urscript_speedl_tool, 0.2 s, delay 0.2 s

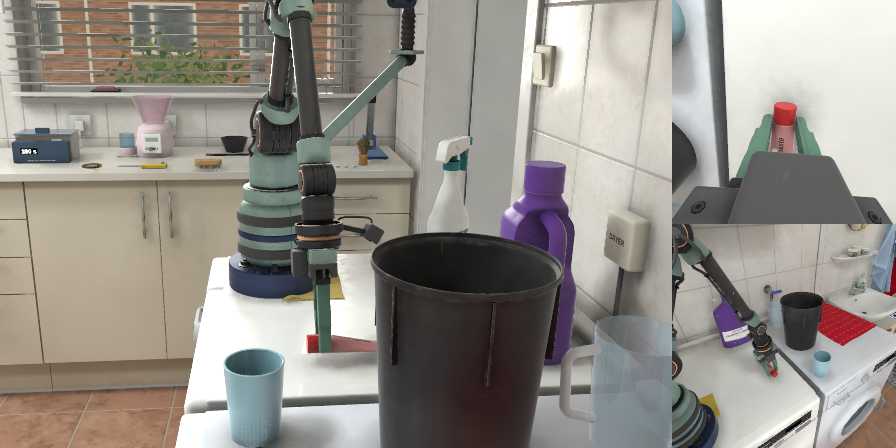R -13 440 921, 5 98 -17, -15 17 97, 28. Camera 475, 0 28 96, 100 -1 0

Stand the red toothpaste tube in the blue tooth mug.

speedl(in_tool([0.065, -0.080, -0.075, 0.49, 0.10, -0.50]), a=5)
rq_move(183)
